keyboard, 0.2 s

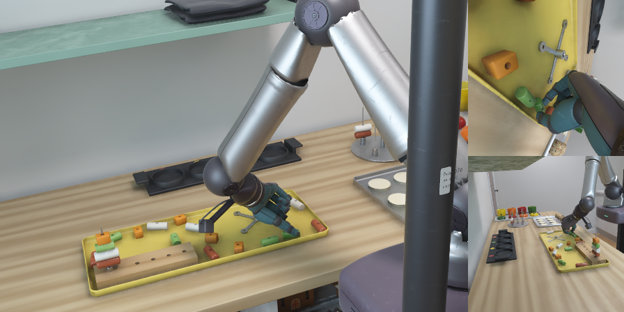R 62 655 1051, 73 68 -8, -15 26 95, 4, tips 15 33 124, 16 61 125, 7 43 73, -10 40 64, -21 39 58. Base. Camera 1498, -4 41 91, 100 9 0

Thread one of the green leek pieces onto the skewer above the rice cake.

> x4 middle 0 0 -1 ring 0 0 -1 little 0 0 -1
